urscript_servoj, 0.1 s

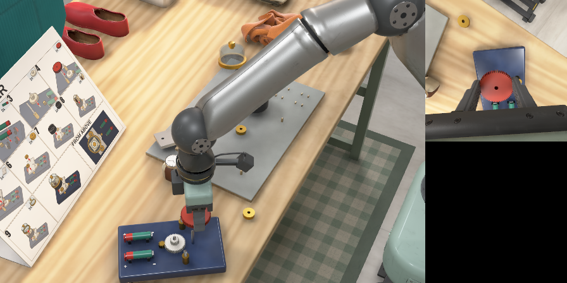R joints -24 34 18 95 -13 53 12, 476 328 114, 0 -1 -100, -58 81 0, 52. Torso joints 513. Base. Camera 121 909 1027, 33 -60 -73, -87 -49 0
servoj([-0.4146, 0.6020, 0.3193, 1.6556, -0.2279, 0.9267, 0.2014])
rq_move(134)
set_torso([0.513])
set_base([0.000, 0.000, 0.0000])

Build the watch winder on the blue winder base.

servoj([-0.4288, 0.6379, 0.3221, 1.6320, -0.2331, 0.9145, 0.1992])
rq_move(158)
